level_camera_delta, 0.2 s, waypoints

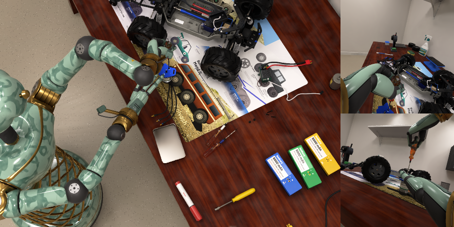R -127 1668 730, 2 69 73, 76 -48 44, 25, tips 46 87 63, 22 120 81, 4 129 86. L -20 1484 788, 71 61 36, 55 -15 -82, 0, tips 13 -35 103, 15 -42 104, 6 -39 51. Camera 2443, -2 93 36, 100 2 0

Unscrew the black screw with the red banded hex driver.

R500501501500500501497t500500500i500500500m498497504 L502500499500512500500t505469481i505525484m500501502
